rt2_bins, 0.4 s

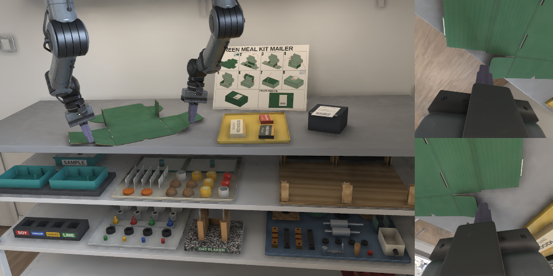R 214 -196 36, 0 21 -98, 1 -98 -21, 0. L 212 207 35, 0 -21 -98, 1 -98 21, 0. Base. Camera -1205 274 534, 87 -33 -36, -37 -93 -6

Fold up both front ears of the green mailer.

0 127 133 116 145 128 128 255 127 122 116 111 128 128 254 128 128 128
